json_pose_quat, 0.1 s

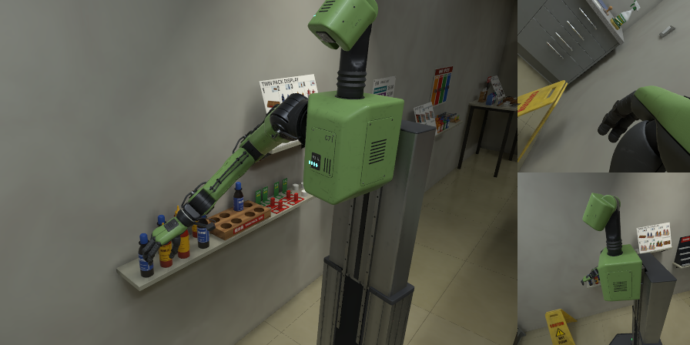R 377 -430 150, 19 -27 -94, 98 8 18, 63, tips 15 8 124, 24 85 125, 6 85 126, -10 40 66. Base. Camera 757 584 844, -56 -74 -36, -80 60 2
{"arm": {"position": [0.377, -0.430, 0.150], "rotation": [0.165, 0.677, 0.717, -0.031], "gripper": 0.063, "thumb": [0.015, 0.008, 0.124], "index": [0.024, 0.085, 0.125], "middle": [0.006, 0.085, 0.126], "ring": [-0.010, 0.040, 0.066]}, "base": [0.000, 0.000, 0.000]}

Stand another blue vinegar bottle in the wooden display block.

{"arm": {"position": [0.380, -0.456, 0.158], "rotation": [0.159, 0.723, 0.670, -0.050], "gripper": 0.054, "thumb": [0.015, 0.016, 0.124], "index": [0.024, 0.081, 0.125], "middle": [0.006, 0.081, 0.125], "ring": [-0.010, 0.040, 0.065]}, "base": [0.000, 0.000, 0.001]}
